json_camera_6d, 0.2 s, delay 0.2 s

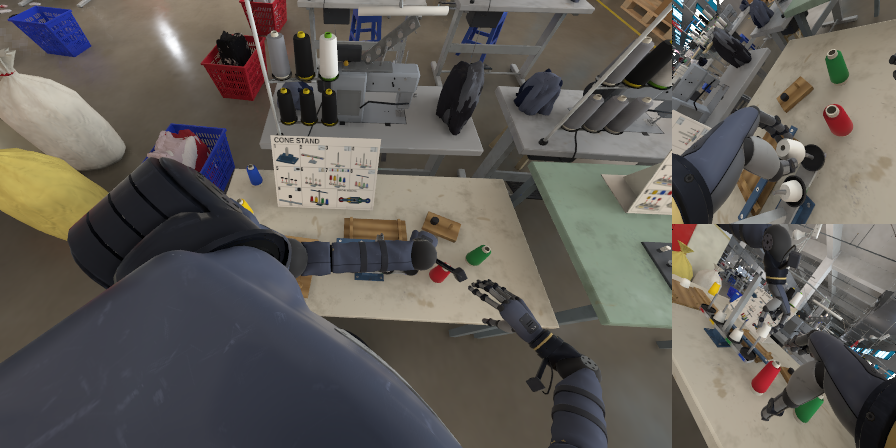R 418 235 698, -34 -3 94, -42 -89 -18, 96, tips 15 -12 123, 21 106 124, 4 106 125, -13 107 122, -28 104 102. L 271 102 774, 0 50 87, -56 72 -41, 28, tips 15 -23 125, 24 -65 126, 6 -66 125, -10 -43 56, -22 -42 51. Base. Head 44 60. Camera 889, 0 -50 -87
{"right": {"position": [0.418, 0.235, 0.698], "rotation": [-0.843, 0.451, -0.293, -0.416, -0.892, -0.178], "gripper": 0.096, "thumb": [0.015, -0.012, 0.123], "index": [0.021, 0.106, 0.124], "middle": [0.004, 0.106, 0.125], "ring": [-0.013, 0.107, 0.122], "little": [-0.028, 0.104, 0.102]}, "left": {"position": [0.271, 0.102, 0.774], "rotation": [0.829, 0.482, -0.282, -0.559, 0.720, -0.413], "gripper": 0.028, "thumb": [0.015, -0.023, 0.125], "index": [0.024, -0.065, 0.126], "middle": [0.006, -0.066, 0.125], "ring": [-0.010, -0.043, 0.056], "little": [-0.022, -0.042, 0.051]}, "base": [0.000, 0.000, 0.000], "head": [0.769, 1.048]}

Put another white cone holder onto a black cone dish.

{"right": {"position": [0.418, 0.235, 0.697], "rotation": [-0.843, 0.451, -0.293, -0.416, -0.892, -0.178], "gripper": 0.096, "thumb": [0.015, -0.012, 0.123], "index": [0.021, 0.106, 0.124], "middle": [0.004, 0.106, 0.125], "ring": [-0.013, 0.107, 0.122], "little": [-0.028, 0.104, 0.102]}, "left": {"position": [0.272, 0.104, 0.784], "rotation": [0.829, 0.476, -0.292, -0.559, 0.718, -0.415], "gripper": 0.013, "thumb": [0.016, -0.036, 0.122], "index": [0.023, -0.056, 0.124], "middle": [0.006, -0.062, 0.123], "ring": [-0.010, -0.043, 0.056], "little": [-0.022, -0.042, 0.051]}, "base": [0.000, 0.000, 0.000], "head": [0.767, 1.047]}
